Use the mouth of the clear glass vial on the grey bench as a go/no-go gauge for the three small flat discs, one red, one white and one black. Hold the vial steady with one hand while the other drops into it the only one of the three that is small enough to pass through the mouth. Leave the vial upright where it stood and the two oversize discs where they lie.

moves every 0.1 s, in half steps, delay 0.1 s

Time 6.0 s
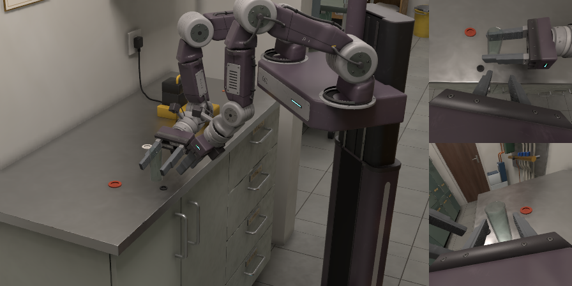C524 R460705669453534419413500550060e489618724 L484705670449578537559500581040e525590646

R502498500 L505526503
L504512501
hold
hold
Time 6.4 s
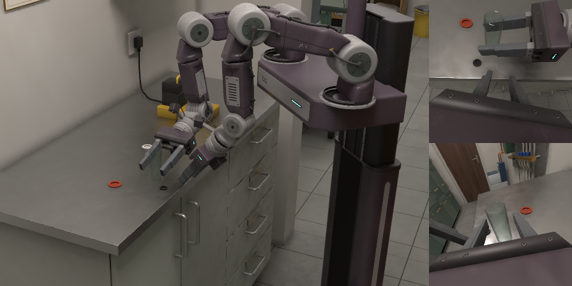C524 R460705669453534419413500550060e489618724 L485710670449578537559500581040e523594646

R511490517500500500520
R519482533 L498498498
R525470543 L483488493
R529462546 L463478485500500500497
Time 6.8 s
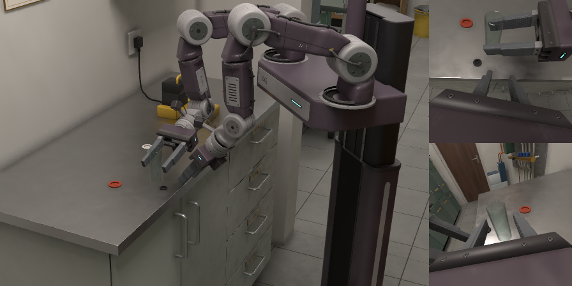C524 R463702674453534419413500550075e488615728 L484710670449578537559500581040e524593645

R527454542 L446480478
R524450537 L437488471
R520452527 L445502472
R515456520 L462514479
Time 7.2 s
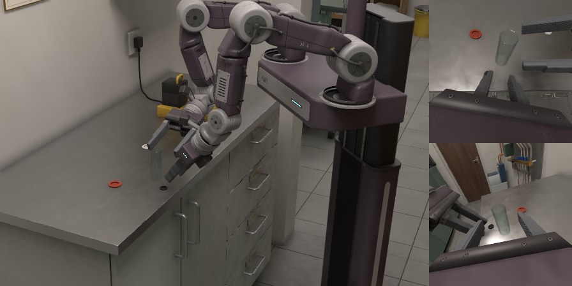C524 R468692683453534419414500550080e487606737 L472707665450578537559500581037e524594643

R512464514 L480516489
R509474509 L493512497
R505486503 L500506500500498502497
R502494502
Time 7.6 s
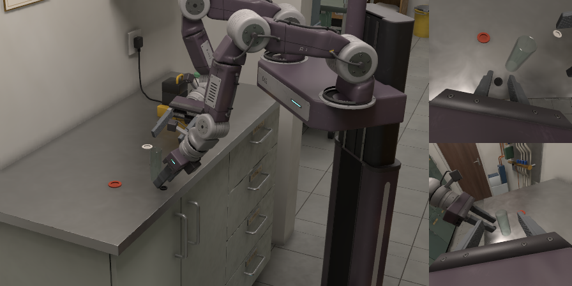C524 R470686685453534419413500550080e488600739 L468710663449578537559500581037e523597643

hold
hold
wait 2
L502500500
L500504500
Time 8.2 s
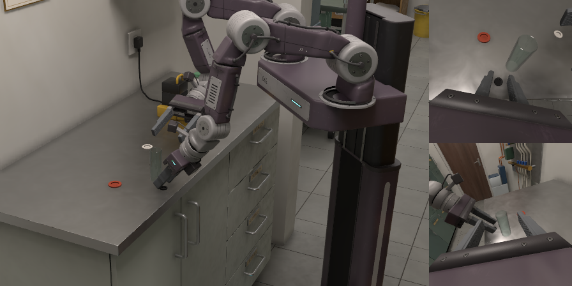C524 R470686685453534419413500550080e488600740 L468711663449577537558500581034e523598643

L500508498
L502508500
L502508500
L502508500
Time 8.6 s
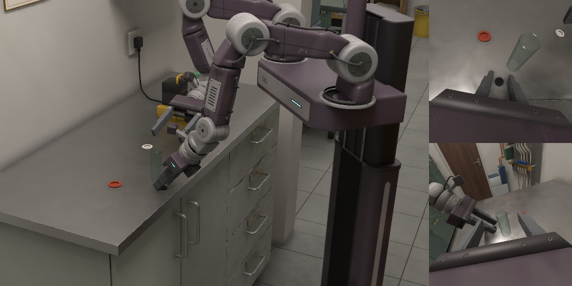C524 R470686685453534419413500550080e488600740 L467712663449577537558500581034e522600642

L502508500
L502498500
hold
hold
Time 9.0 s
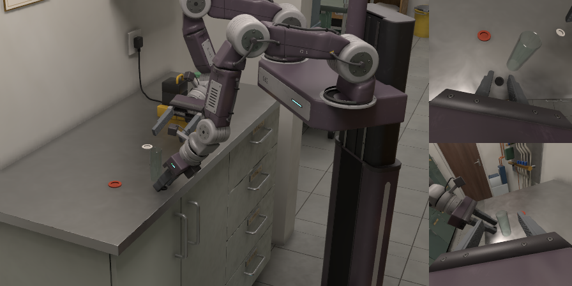C524 R470686685453534419413500550080e488601740 L467713663449577537558500581034e522600642

hold
hold
hold
L502498500500500500483
hold
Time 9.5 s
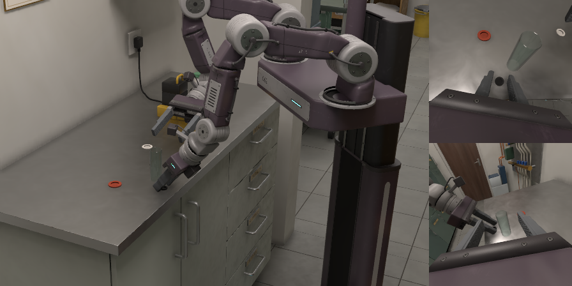C524 R470686685453534419413500550080e488600740 L467713663449577537558500581034e522600642

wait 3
L502498502500500500495
hold
hold
R502508500 L502480500
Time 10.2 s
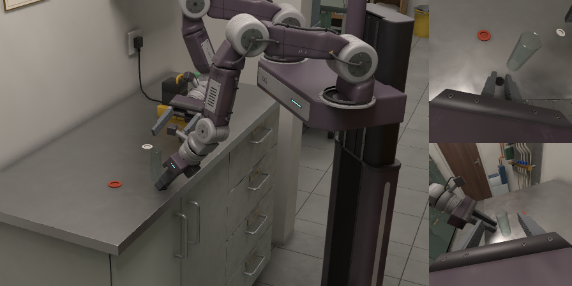C524 R470686685453534419413500550080e488600740 L467713663449578537558500581021e522600642

R502518500 L502460500
R502528498 L504436499
R499536496 L502418502500502500500
R496538488 L502402502
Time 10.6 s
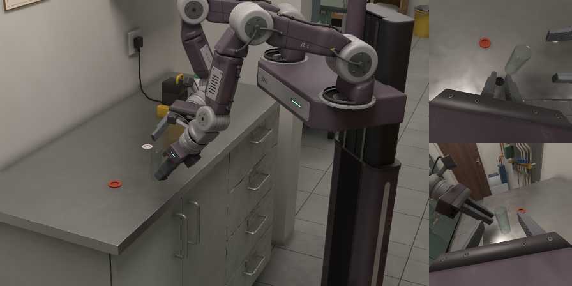C524 R470692685453534418413500550080e487607739 L467700663449578537558500581021e526588643

R491538483 L501396504
R486534476 L498398512
R483530468 L493410521
R480526463 L487442534500502500500
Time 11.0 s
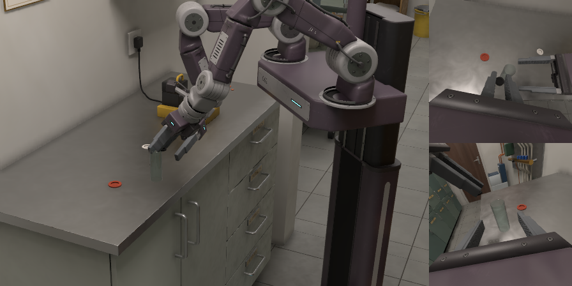C524 R467700679453534418413500550080e487614733 L466679665449578537559500581021e535573647

R479524459500500500490 L481474545
R480518463 L481502545
R483514468502502500490 L483518537
R486508476 L491520522
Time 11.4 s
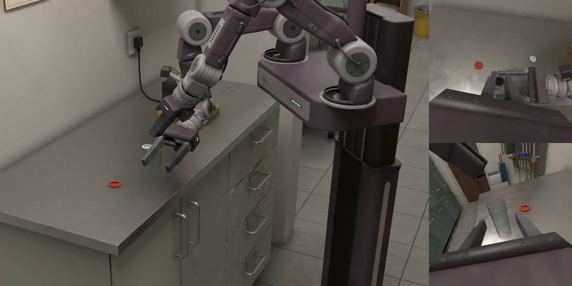C524 R462704671453534418413500550060e489618726 L462678674450578537559500580021e534573653

R493506483 L499516508
R498502490 L503508504
R502498498
hold
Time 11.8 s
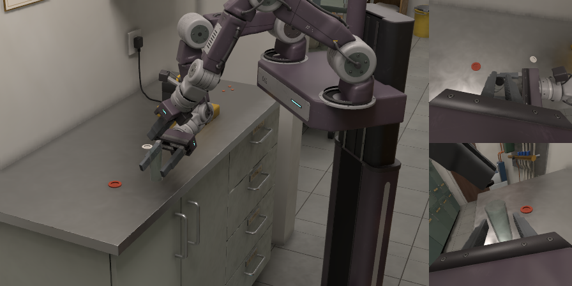C524 R461705669453534419414500550060e489618723 L462680675449578537559500580021e532575654

hold
R502498500500500500480 L502512500
R502498500500500500470 L504526499
L502528500
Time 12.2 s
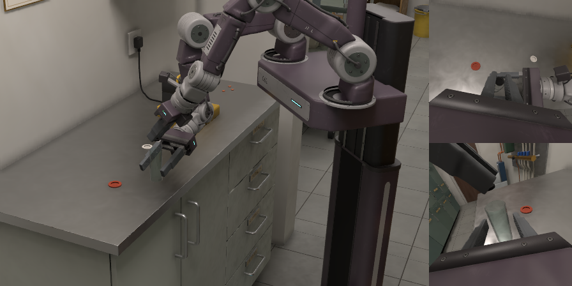C524 R461705669453534419414500550060e489618723 L462683675449578537559500580021e531577653

L502524498
L502518500
L502512500
R502498500500500500496
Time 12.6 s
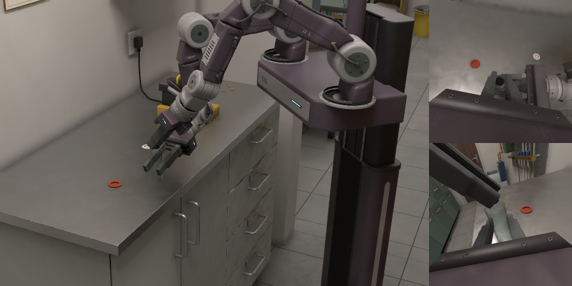C524 R461705669453534419414500550033e489618723 L461688675449578537559500580021e529580653

hold
hold
L504498501500500500517
hold
hold
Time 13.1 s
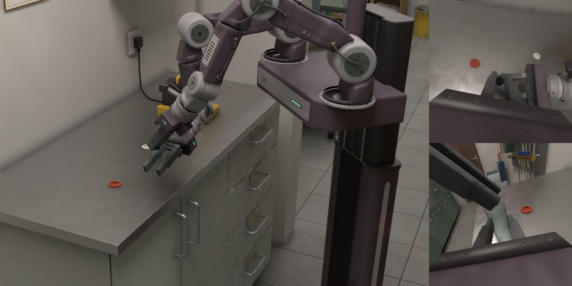C524 R461705669453534419414500550033e489618723 L462688675449578537559500580038e529580653

hold
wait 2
R502498502500500500529
hold
hold
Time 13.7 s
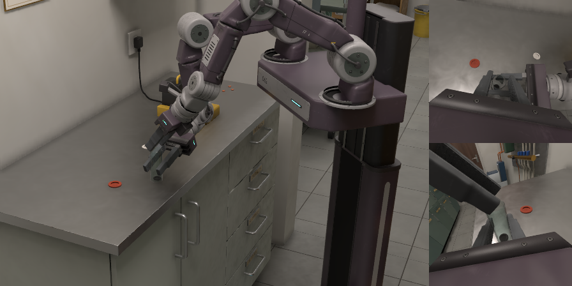C524 R461705669453534419414500550035e489618723 L462688675449578537559500580038e529580653

hold
hold
hold
R507494509500500502505 L506492497
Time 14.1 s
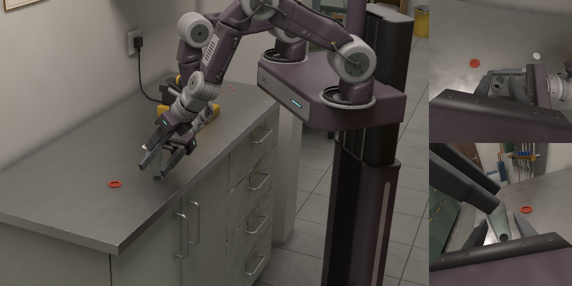C524 R461705669453534419414500550062e489618723 L462688675449578537559500580038e529580653

R516488524 L513476492
R527476542500500500506 L522458484500500500506
R537464559 L531444481
R543454566498498500506 L535436478500500500518
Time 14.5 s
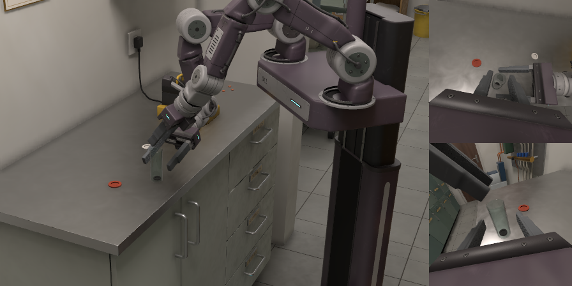C524 R466701678453535419414500551073e487614731 L465680672449578537559500581044e534573652

R541448567 L535432476
R535450559500500500505 L533438479500502500512
R530452548500500500500 L529446481
R524460535498498500506 L524458484502500498512
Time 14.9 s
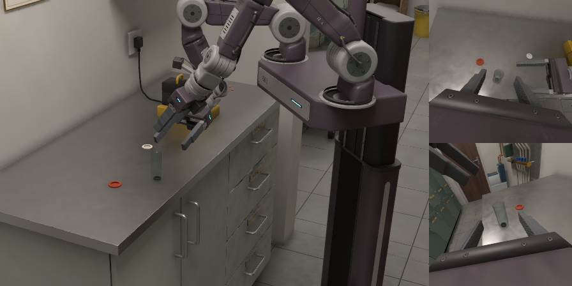C524 R473690691453535419414500551084e486606745 L472667668449578537560501580068e544563650

R518468526 L516468487
R511480517 L511480492500500500500
R505490507500500500500 L506490497
hold
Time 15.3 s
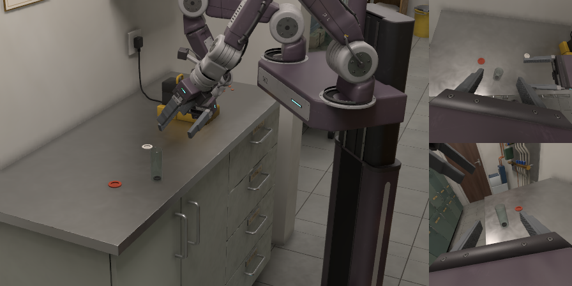C524 R475686695453534419413500550090e487602752 L474662666449578537559500580080e548560649

hold
hold
hold
hold
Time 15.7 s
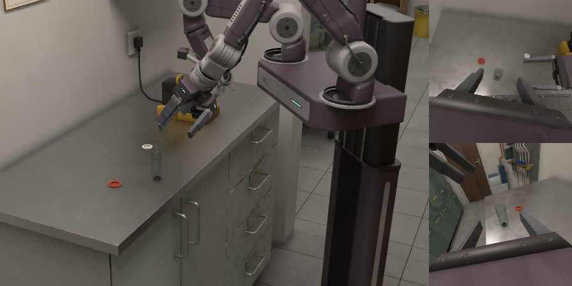C524 R475686694453534419413500550090e487602752 L474662666449578537560500580080e548560649

hold
hold
hold
hold
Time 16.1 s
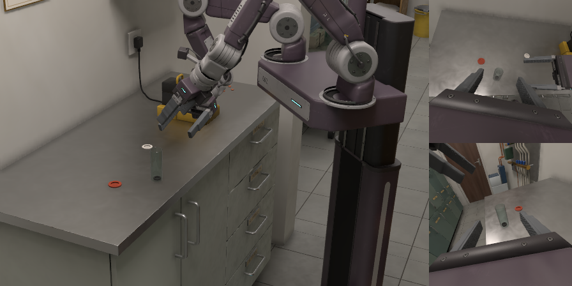C524 R475686695453534419413500550090e487602752 L474662666449578537560500580080e548560649

hold
hold
hold
hold
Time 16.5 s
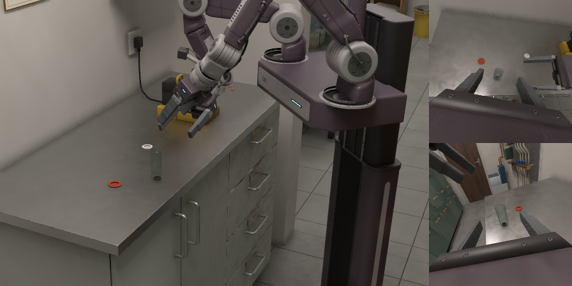C524 R475686695453534419413500550090e487602752 L474662666449578537560500580080e548560649

done
